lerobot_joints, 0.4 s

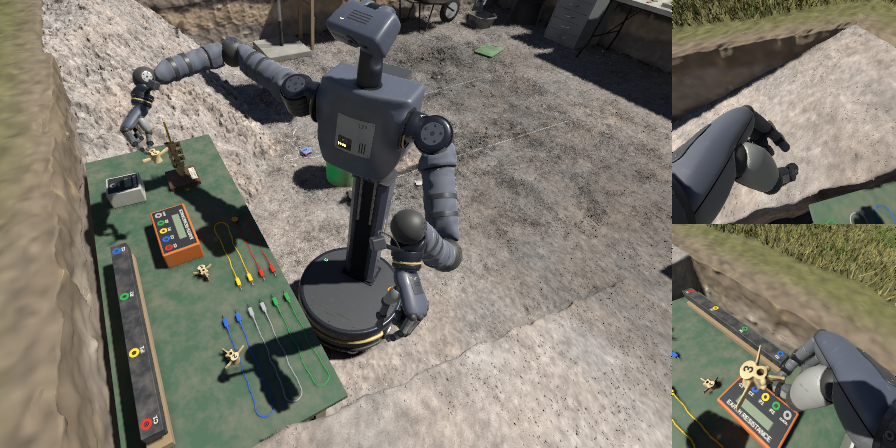R joints 65 107 -70 88 -51 52 172, 415 -588 1122, 12 44 -89, 97 -24 1, 0, tips 15 39 124, 16 54 125, 7 45 63, -10 43 56, -22 41 51. L joints 41 28 -9 110 9 -108 78, 607 331 1128, 44 -26 -86, -46 -89 3, 8, tips 15 -30 124, 16 -63 125, 6 -44 74, -10 -40 66, -21 -39 60. Torso joints 761. Base. Camera 992 396 1831, -62 -31 -72, -48 87 4
{"right_j1.pos": 65.1, "right_j2.pos": 107.5, "right_j3.pos": -69.6, "right_j4.pos": 87.9, "right_j5.pos": -50.7, "right_j6.pos": 51.9, "right_j7.pos": 172.3, "right_grip.pos": 0, "right_thumb_x.pos": 15.2, "right_thumb_y.pos": 39.3, "right_thumb_z.pos": 123.6, "right_index_x.pos": 16.4, "right_index_y.pos": 53.7, "right_index_z.pos": 124.9, "right_middle_x.pos": 6.7, "right_middle_y.pos": 44.9, "right_middle_z.pos": 63.1, "right_ring_x.pos": -9.7, "right_ring_y.pos": 43.5, "right_ring_z.pos": 55.6, "right_little_x.pos": -22.1, "right_little_y.pos": 41.4, "right_little_z.pos": 51.0, "left_j1.pos": 41.2, "left_j2.pos": 27.6, "left_j3.pos": -8.7, "left_j4.pos": 110.4, "left_j5.pos": 8.7, "left_j6.pos": -108.2, "left_j7.pos": 77.6, "left_grip.pos": 9, "left_thumb_x.pos": 15.1, "left_thumb_y.pos": -30.3, "left_thumb_z.pos": 123.9, "left_index_x.pos": 15.5, "left_index_y.pos": -63.2, "left_index_z.pos": 125.3, "left_middle_x.pos": 6.5, "left_middle_y.pos": -43.8, "left_middle_z.pos": 74.3, "left_ring_x.pos": -10.0, "left_ring_y.pos": -40.5, "left_ring_z.pos": 66.0, "left_little_x.pos": -21.2, "left_little_y.pos": -38.9, "left_little_z.pos": 59.5, "t1.pos": 761.1, "forward.pos": 0.0, "left.pos": 0.0, "turn_left.pos": 0.0}

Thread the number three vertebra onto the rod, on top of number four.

{"right_j1.pos": 44.6, "right_j2.pos": 116.6, "right_j3.pos": -63.5, "right_j4.pos": 91.1, "right_j5.pos": -38.1, "right_j6.pos": 37.5, "right_j7.pos": 172.7, "right_grip.pos": 0, "right_thumb_x.pos": 16.3, "right_thumb_y.pos": 51.6, "right_thumb_z.pos": 119.4, "right_index_x.pos": 18.3, "right_index_y.pos": 41.6, "right_index_z.pos": 120.3, "right_middle_x.pos": 6.7, "right_middle_y.pos": 45.0, "right_middle_z.pos": 63.0, "right_ring_x.pos": -9.8, "right_ring_y.pos": 43.7, "right_ring_z.pos": 55.4, "right_little_x.pos": -21.6, "right_little_y.pos": 41.0, "right_little_z.pos": 51.3, "left_j1.pos": 41.0, "left_j2.pos": 27.6, "left_j3.pos": -8.5, "left_j4.pos": 110.5, "left_j5.pos": 8.8, "left_j6.pos": -108.1, "left_j7.pos": 77.6, "left_grip.pos": 8, "left_thumb_x.pos": 15.3, "left_thumb_y.pos": -30.6, "left_thumb_z.pos": 123.9, "left_index_x.pos": 15.1, "left_index_y.pos": -62.6, "left_index_z.pos": 125.5, "left_middle_x.pos": 6.4, "left_middle_y.pos": -43.9, "left_middle_z.pos": 74.4, "left_ring_x.pos": -10.0, "left_ring_y.pos": -40.6, "left_ring_z.pos": 66.2, "left_little_x.pos": -20.9, "left_little_y.pos": -38.8, "left_little_z.pos": 59.4, "t1.pos": 761.3, "forward.pos": 0.0, "left.pos": 0.0, "turn_left.pos": 0.0}
